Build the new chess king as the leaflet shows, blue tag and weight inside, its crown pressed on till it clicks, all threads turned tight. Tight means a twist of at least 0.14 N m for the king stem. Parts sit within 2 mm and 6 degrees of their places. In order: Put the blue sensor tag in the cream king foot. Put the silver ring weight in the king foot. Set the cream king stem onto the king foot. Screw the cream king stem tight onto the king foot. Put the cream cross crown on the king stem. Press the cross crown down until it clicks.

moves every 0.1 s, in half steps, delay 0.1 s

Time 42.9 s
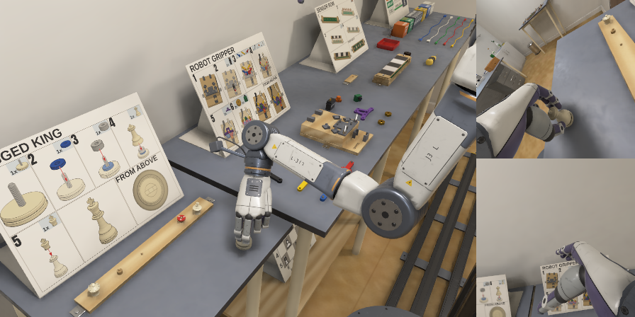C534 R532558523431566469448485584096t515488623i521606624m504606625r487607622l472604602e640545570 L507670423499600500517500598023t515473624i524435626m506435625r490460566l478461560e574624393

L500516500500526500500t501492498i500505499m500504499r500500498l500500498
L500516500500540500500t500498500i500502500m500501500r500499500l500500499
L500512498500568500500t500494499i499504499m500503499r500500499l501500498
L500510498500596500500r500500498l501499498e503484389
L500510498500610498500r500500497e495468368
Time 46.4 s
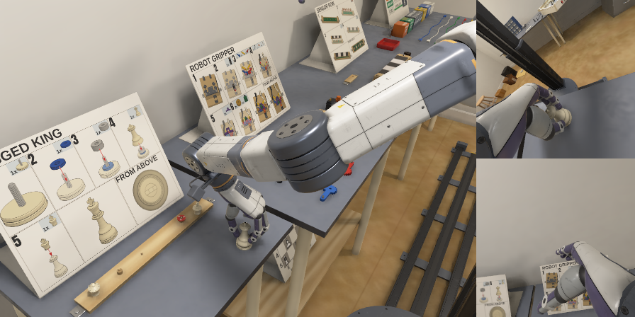C534 R532558523431566469448485584096t515488623i521606624m504606625r487607622l472604602e640545570 L507672423500600500406500534021t516471624i524436625m506435625r490459560l478460554e525584379

hold
hold
L498500498500500500500t500497499i500502499m500502499
L498490498500498500500t500499500i500501500m500501500
L498486500500484500500t500502500i500498500m500498500
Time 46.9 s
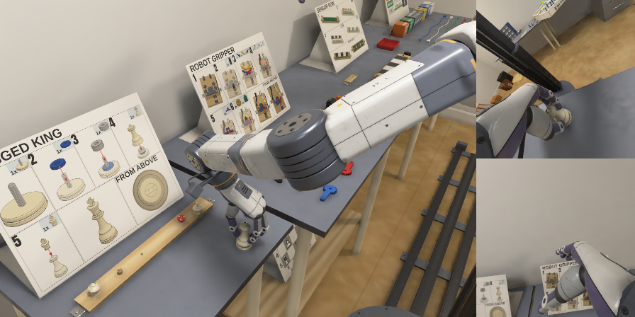C534 R532557523431566469448485584096t515488623i521606624m504606625r487607622l472604602e640545570 L507671423499600500407500536020t515471624i524436625m507435625r490459560l478460554e525584378

L500486500500466500500
L502492500500432500500i500496500r500500502l500500501
L502496498500404500500i500498500r500501503l500500503
L500500498502388500500r500502503
L498500498502384500500r500501503l500500503e530486414
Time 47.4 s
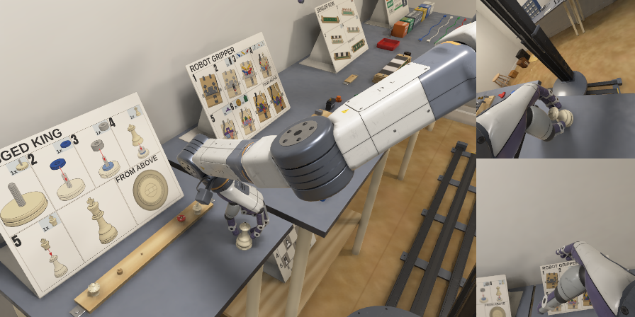C534 R532557523431566469448485584096t515488623i521606624m504606625r487607622l472604602e640545570 L508669423500600499401499485025t515473624i524433625m507433625r490460562l478460556e529583367

L500500498502384500500m500499500
L500498500502384502500r500500502
L502500500502384502500r500500502l500500501
L500498500502388502500e530462426
L500498500502408500500r500499501l501501502
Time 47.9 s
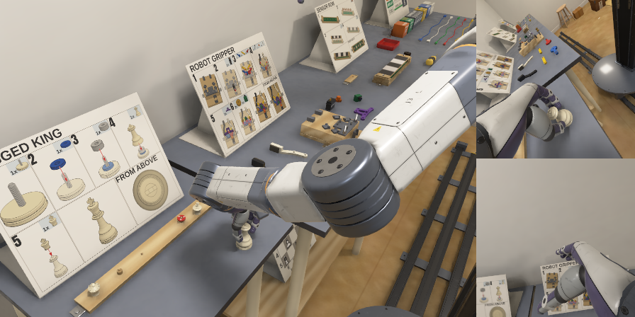C534 R532558523431566469448485584096t515488623i521606624m504606625r487607622l472604602e640545570 L507670422500600499459499409025t515473624i524433625m507432625r490460565l478460558e537577347

L500498502502432500500
L500500502502446502500l500501501e502472482
L500502500500450502500
L500500500500450502500
L504500502502454500500e511498487
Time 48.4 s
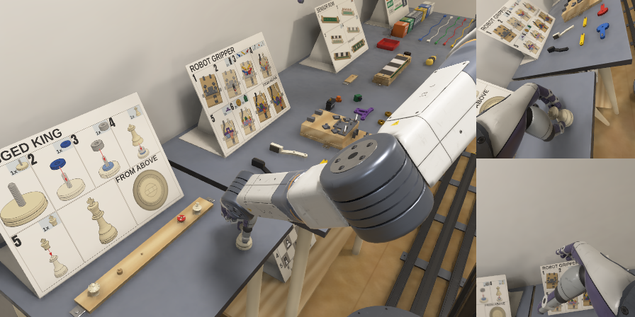C534 R532558523431566469448485584096t515488623i521606624m504606625r487607622l472604602e640545570 L507670422500600499514499401025t515473624i524433625m507432625r490460566l478461560e538570342

L504498502502456500500l501500500
L502500500500458500500e538534479
L498500502500456500500
L498502500500452500500
L500500502500436500500
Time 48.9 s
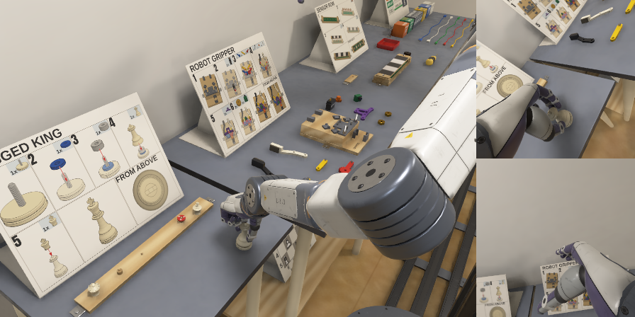C534 R532557523431566469448485584096t515488623i521606624m504606625r487607622l472604602e640545570 L508669423500600500550500413025t515473624i524433625m507432625r490460566l479461560e546577337

L500500500500418500500
L498500500500402502500e589606518
L498500500500390502500
L500500500498386502500
L500500500498382500500
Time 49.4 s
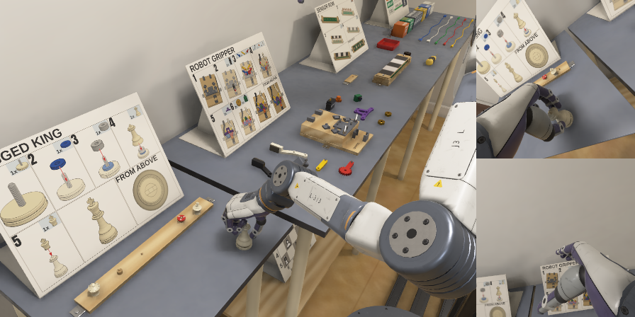C534 R532557522431566469448485584096t515488623i521606624m504606625r487607622l472604602e640545570 L507669423500600501596500473025t515473624i524433625m507432625r490460566l479461560e566602344

L500502502498382500500e552600615
L500502504498384500500
L501500506498384500500
L501500506500386500500e510550640
L501500506500384498500
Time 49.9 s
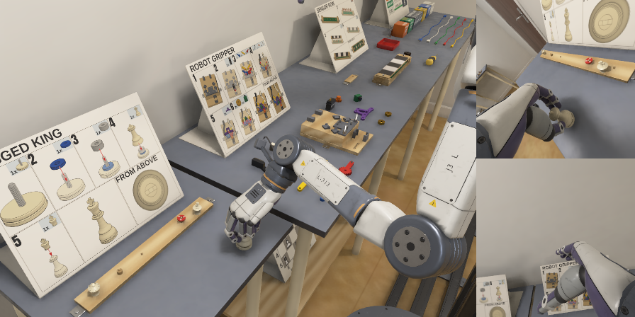C534 R532558523431566469448485584096t515488623i521606624m504606625r487607622l472604602e640545570 L507669422499600501575500567026t515473624i524433625m507432625r490460566l479461560e576621374

L499500506500384498500e483516633
L501500508498412498500
L499500508498456498500
hold
hold
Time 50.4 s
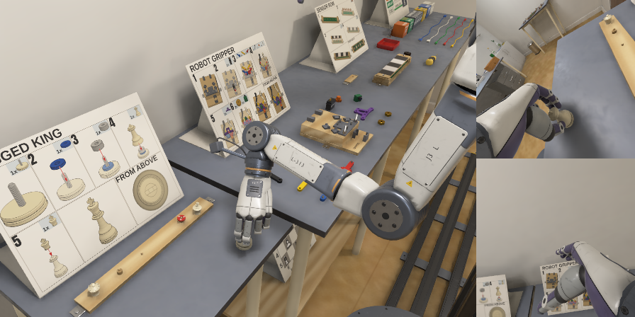C534 R532558523431566469448485584096t515488623i521606624m504606625r487607622l472604602e640545570 L507670423499600500515500599026t515473624i524433625m507432625r490460566l479461560e574623393

hold
hold
hold
hold
L498500502
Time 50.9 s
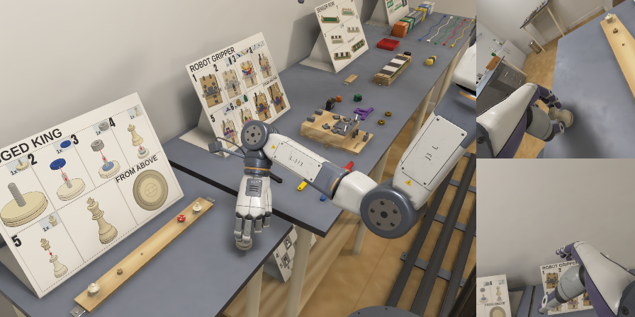C534 R532558523431566469448485584096t515488623i521606624m504606625r487607622l472604602e640545570 L507669423500600500514500599026t515473624i524433625m507432625r490460566l479461560e573623393

hold
hold
hold
L502500502i500501500m500501500
L502504502t500493498i499503499m500503499r500500499l500500499
L502510500500508500500t500497500i500503500m500504500r499500500l500501500
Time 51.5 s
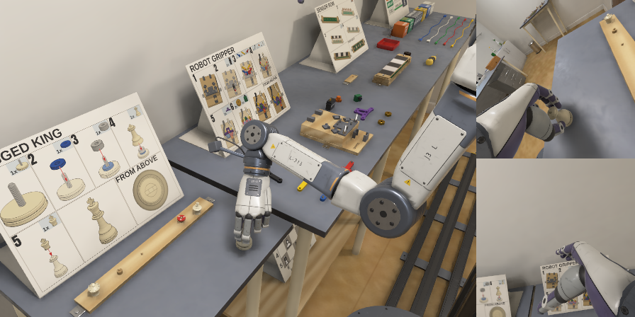C534 R532558523431566469448485584096t515488623i521606624m504606625r487607622l472604602e640545570 L507670423500600500514500599023t515472624i524434625m507434625r490460566l479461560e573623394

L502514500500516500500t500491498i499504499m500503499r500500499l500500499
L502516498500528500500t501483495i499509498m499508498r500500497l500500498
L500516500500540500500t502480493i499510497m499509497l501500497
L500516500500568500500t501489497i500505499m500506499r500500497l501499497e505494423
L500516500500596498500t500495499i500501500m501502500r500500497e503484389
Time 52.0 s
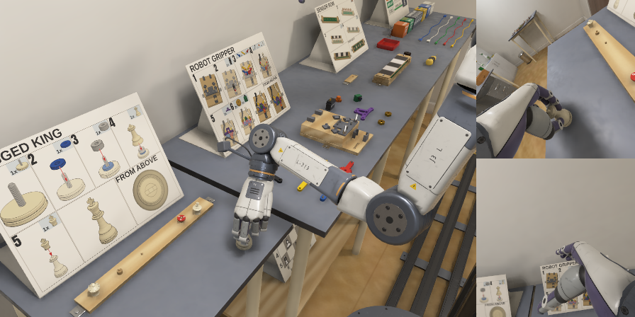C534 R533557523431565469448485584096t515488623i521606624m504606625r487607622l472604602e640545570 L507671423499600499543501590014t516466623i523439624m506436624r490460562l479461557e575623385

L500516500502612498500t499499500i500498501m501500501l500500498e499470369
L500516500502616498500r500499498l500499498e490454366
L500516500502616498500i500499500e479440370
L502516500500616498500e465424377
L502516500500616498500t501497499e453410389
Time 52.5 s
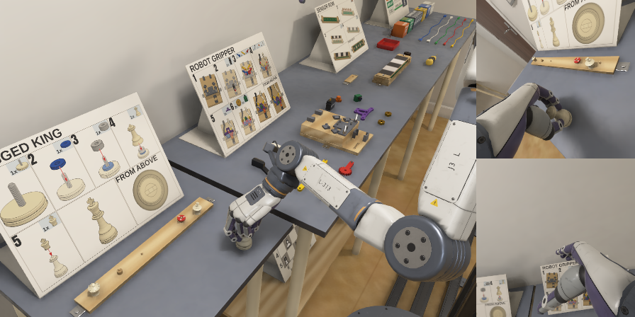C534 R533557522431566469448485584096t515488623i521606624m504606625r487607622l472604602e640545570 L507671423499600500599501516016t515468623i524437625m506437623r490459560l479459554e570611354

L502516500500616498500e439398406
L502516500500618496500l500501501
L504516500502614496500r500500501
L504514498502594496500t501496500m500499502
L504514498502576498500
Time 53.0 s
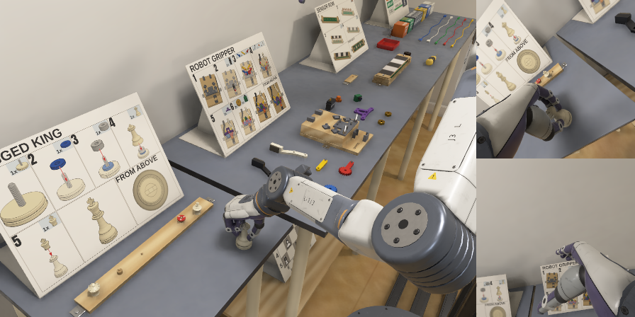C534 R532557522431566469448485584096t515488623i521606624m504606625r487607622l472604602e640545570 L507671423499600500571500429017t515469623i524437625m506437623r490459560l479460555e552585338

L504516500500566498500
L504516498500558498500l500500501
L502516496500548498500
L499516494500540498500
L499516494498536498500t500496499
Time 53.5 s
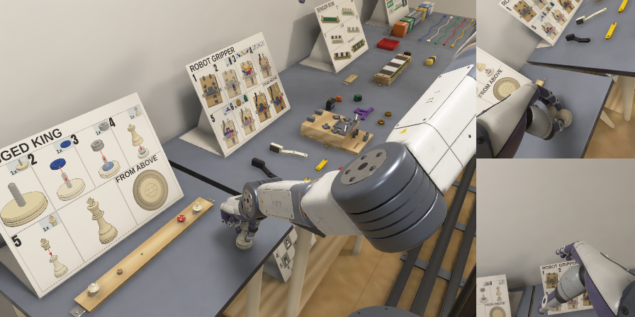C534 R533557523431566469448485584096t515488623i521606624m504606625r487607622l472604602e640545570 L507671423499600501532501405016t516468624i524437625m506437623r490459561l478460556e539572341

L500516496498536498500t499496499l501500500e486500516
L502516496498536498500t498497499i500501500e501520510
L502516498500540498500e511532507
L502516496498560498500t497497500l500500499e510546517
L502516496498582498500m501498502e502552532
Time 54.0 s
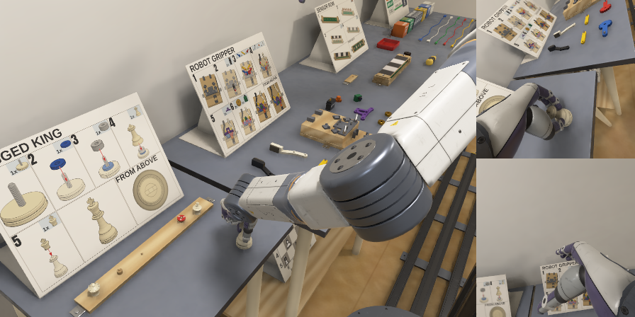C534 R533557523431566469448485584096t515488623i521606624m504606625r487607622l472604602e640545570 L507671423498600500496500400016t517468623i524437625m506437623r490459561l479460555e538575344

L502516496498600496500
L500516498498610496500
L500516498498616498500t498497499
L502516498498616498500t500497499m500500501
L502516496498616498500r499500499e463518597
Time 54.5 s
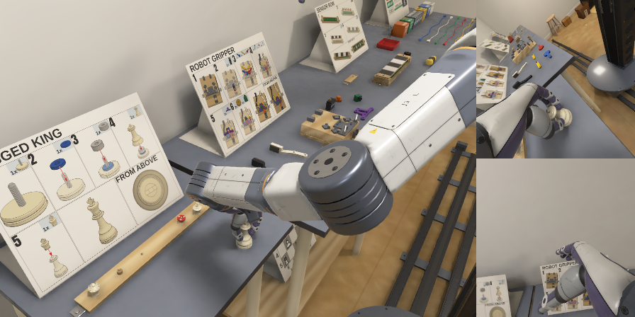C534 R532557523431566469448485584096t515488623i521606624m504606625r487607622l472604602e640545570 L507671423499600501419500442016t516468624i524437625m506436623r490459561l479460555e533584360

L500516496496616500500
L500514496496616500500
L500514496496614500500
L500514496496588498500
L500514496496546498500
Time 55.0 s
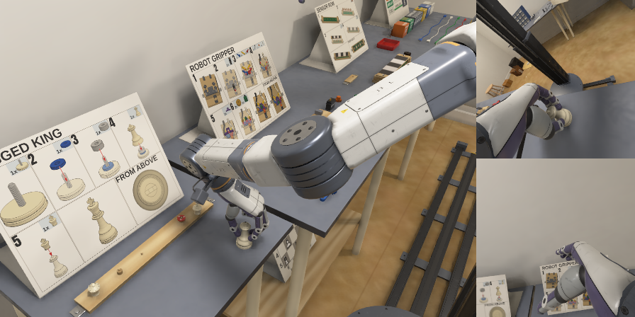C534 R533557523431566469448485584096t515488623i521606624m504606625r487607622l472604602e640545570 L507671424500600501405499530016t516468623i524437625m506437623r490459560l478460555e526585378

L500514496498514500500
hold
hold
L500504496t499498500m500500501
L500496496498498500500t500499500
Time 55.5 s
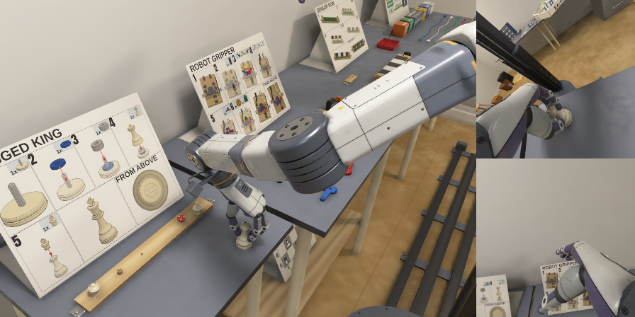C534 R532557523431566469448485584096t515488623i521606624m504606625r487607622l472604602e640545570 L508671423500600501407499536017t516468624i524437625m506437623r490459560l478460555e526585379

L498492498498484500500t500501500i500499500m500499500
L498488498500466500500i500498500m500499499
L500492500500432500500t500502500i500497500e507492461
L502496498502404500500t500503500m500499500r500500502l500500502e515492440
L502500498502388500500t499503501i500498501m500499502r500501504
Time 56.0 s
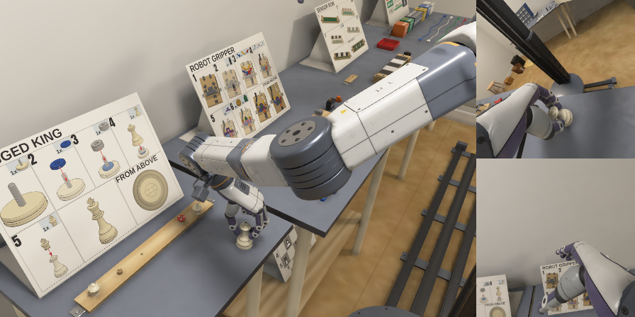C534 R532557523431566469448485584096t515488623i521606624m504606625r487607622l472604602e640545570 L507670423499600500400499495020t516470624i524435625m506435623r490459560l478460555e527584371

L500500498502384500500t499503501m500498502r500501505l500500503
L500500498502382500500i500499500r500501503
L500498498502384500500m500499501r500500502e536474409
L500498500502384500500l501500501
L500500500502386500500m500499500
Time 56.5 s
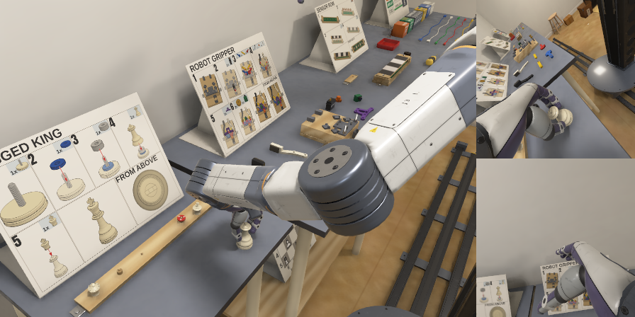C534 R532558522431566469448485584096t515488623i521606624m504606625r487607622l472604602e640545570 L507670423500600499450499413025t515473625i524433625m506433625r490460565l478460558e536579350

L502500500502408500500
L502500500502430502500l500501501e508466467
L500500502500444502500
L498500500500446502500
L500500500500450500500
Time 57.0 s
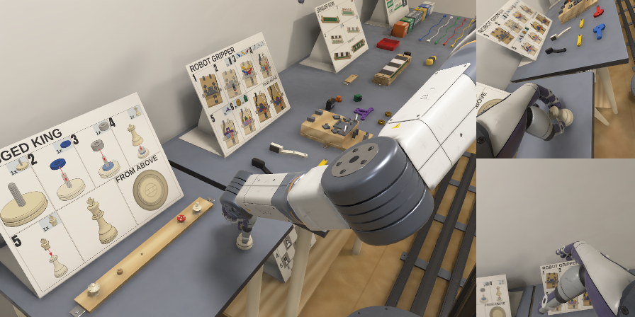C534 R532558523431566469448485584096t515488623i521606624m504606625r487607622l472604602e640545570 L507670423499600499511499401026t515473625i524433625m506433625r490460566l478461559e539572342

L504500502502454500500e513500486
L504500502502456500500
L502500502502456500500e540536481
L498500500500456500500
L500502500500448500500
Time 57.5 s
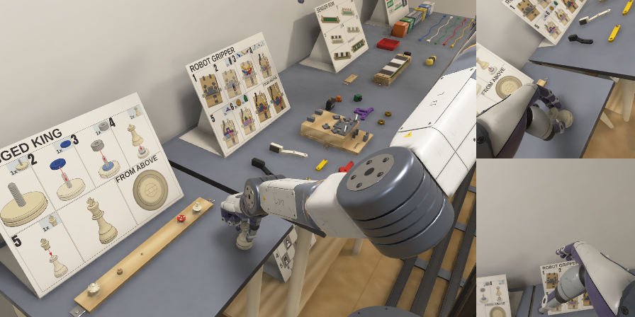C534 R532557523431566469448485584096t515488623i521606624m504606625r487607622l472604602e640545570 L508669423500600500547500412026t515473625i524433625m506433625r490460566l478461559e545576338

L500500500500430500500
L500500502500412500500
L498500500498396502500e596616527
L498500500498388502500
L500500500500384500500
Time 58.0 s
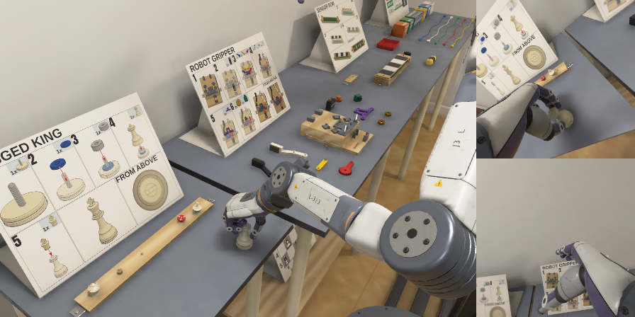C534 R532558522431566469448485584096t515488623i521606624m504606625r487607622l472604602e640545570 L508669423500600500595500469026t515473625i524433625m506433625r490460566l478461559e565599342

L498500502500382500500
L500502502498382500500e551594625
L500500504498384500500
L501500506498384500500
L501502506498384498500e505544644
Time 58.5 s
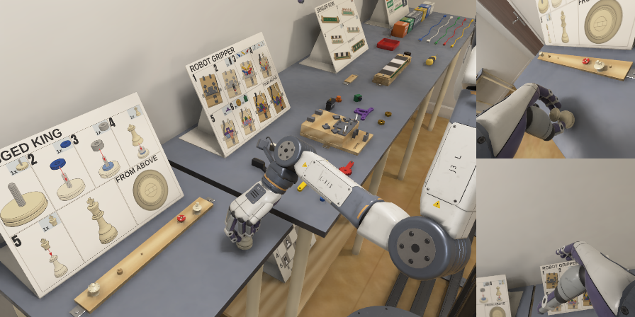C534 R532558523431566469448485584096t515488623i521606624m504606625r487607622l472604602e640545570 L507669422499600501577500564026t515473625i524433625m506433625r490460566l478461559e577621371

L501502508498386498500e488524636
L501500508500390498500e474508620
L501498508500424498500e477500579
hold
hold
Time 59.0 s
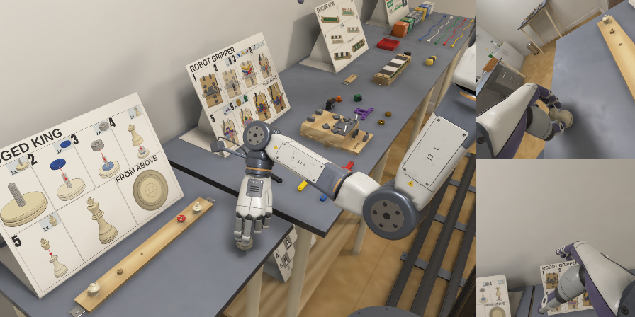C534 R532558523431566469448485584096t515488623i521606624m504606625r487607622l472604602e640545570 L507669423499600500514500599026t515473625i524433625m506433625r490460566l478461559e574624394

hold
hold
L500504502500500498500t500497499
L500506504t501489497i499504499m500504499r500500499l501500499
L500510502500508498500t500496499i500501500m500501500r500500501l501500500
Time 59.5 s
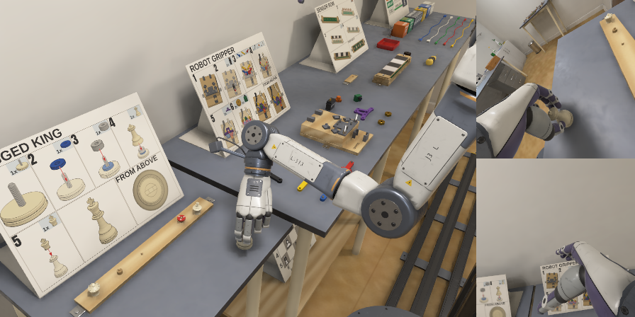C534 R532558523431566469448485584096t515488623i521606624m504606625r487607622l472604602e640545570 L508670423500600500514500599021t515470624i524434625m506433625r490460566l478461559e574624394

L500514502500518500500t501489497i499505499m500505498r500500498l501499499
L500516498500528500500t501486496i499507499m500507498r500500497l500500497
L500516500502540500500t501491498i500504499m500504499
L500518500502568500500t500498500i501500500m500501501r500500497l500500498
L498518500500596500500t499499500i500499500r500499498l500499498e508486392
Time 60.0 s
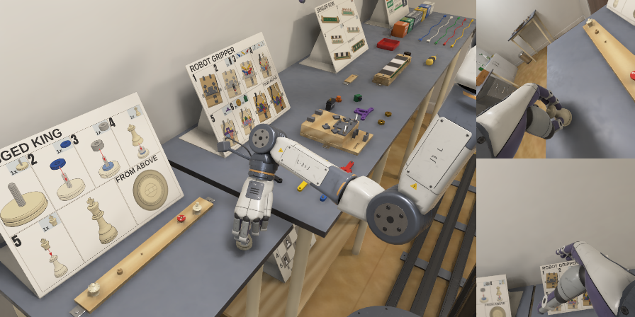C534 R533557523431565469448485584096t515488623i521606624m504606625r487607622l472604602e640545570 L508671423500600500543500590015t516466623i524437625m506435624r490460562l479461556e575623386

L500516500500612498500t500498500e499472371
L500516500502616498500l500499500e488456364
L500516500502616498500m501500501e480440367
L500516500502616498500e465424373
L500516500502616498500l501500500e453412387
